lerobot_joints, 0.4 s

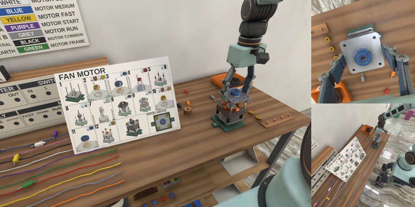R joints 46 22 23 116 -12 44 -17, 406 -192 146, 0 0 -100, -1 100 0, 83. Torso joints 406. Base. Camera 16 244 489, 77 -24 -59, -33 -94 -6
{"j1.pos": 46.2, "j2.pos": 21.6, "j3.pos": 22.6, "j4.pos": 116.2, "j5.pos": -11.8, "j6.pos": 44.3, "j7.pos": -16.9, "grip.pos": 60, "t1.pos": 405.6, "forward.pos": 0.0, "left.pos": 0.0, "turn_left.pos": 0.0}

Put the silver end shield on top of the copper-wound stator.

{"j1.pos": 45.9, "j2.pos": 22.3, "j3.pos": 22.3, "j4.pos": 116.4, "j5.pos": -12.2, "j6.pos": 43.5, "j7.pos": -16.5, "grip.pos": 53, "t1.pos": 405.7, "forward.pos": 0.0, "left.pos": 0.0, "turn_left.pos": 0.0}
